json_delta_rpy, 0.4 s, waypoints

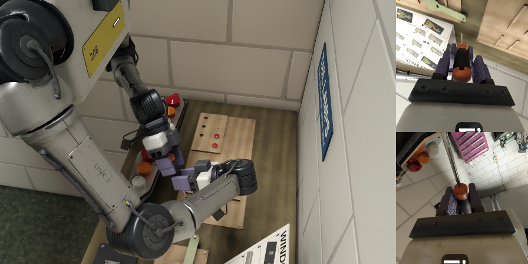R 235 -28 194, -94 5 -34, -16 -93 33, 29. L 211 -12 226, 43 -38 -82, 17 93 -33, 46. Camera 423 -656 1010, -15 70 -70, 98 20 -1

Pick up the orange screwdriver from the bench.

{"right": {"position": {"x": 0.0, "y": 0.0, "z": 0.3}, "grip": 0.00}, "left": {"position": {"x": 1.8, "y": -1.4, "z": -2.5}, "grip": 0.07}}
